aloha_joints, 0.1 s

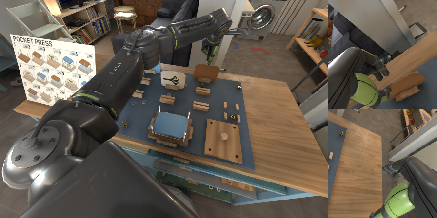R joints 114 45 -76 111 83 -97 65, 457 -159 296, 0 0 -100, 100 0 0, 96, tips 15 -12 123, 21 106 124, 4 106 125, -13 107 122, -28 104 102. L joints 95 22 -89 49 63 -71 52, 714 234 136, 0 0 -100, -93 -38 0, 20, tips 15 -29 124, 24 -65 125, 6 -64 125, -10 -40 66, -22 -39 60. Torso joints 319. Base. Head 38 50. Camera 84 47 483, 50 39 -77, 61 -79 0
[1.663, 0.393, -1.556, 0.856, 1.105, -1.244, 0.912, 0.21, 0.015, -0.029, 0.124, 0.024, -0.065, 0.125, 0.006, -0.064, 0.125, -0.010, -0.040, 0.066, -0.022, -0.039, 0.060, 1.991, 0.778, -1.334, 1.933, 1.446, -1.698, 1.129, 1.00, 0.015, -0.012, 0.123, 0.021, 0.106, 0.124, 0.004, 0.106, 0.125, -0.013, 0.107, 0.122, -0.028, 0.104, 0.102, 0.319, 0.000, 0.000, 0.000, 0.657, 0.878]

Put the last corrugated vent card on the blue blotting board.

[1.625, 0.408, -1.557, 0.878, 1.084, -1.211, 0.938, 0.15, 0.015, -0.033, 0.124, 0.024, -0.059, 0.125, 0.006, -0.060, 0.125, -0.010, -0.040, 0.066, -0.021, -0.039, 0.060, 1.990, 0.777, -1.335, 1.933, 1.446, -1.698, 1.128, 1.00, 0.015, -0.012, 0.123, 0.021, 0.106, 0.124, 0.004, 0.106, 0.125, -0.013, 0.107, 0.122, -0.028, 0.104, 0.102, 0.319, 0.000, 0.000, 0.000, 0.656, 0.877]
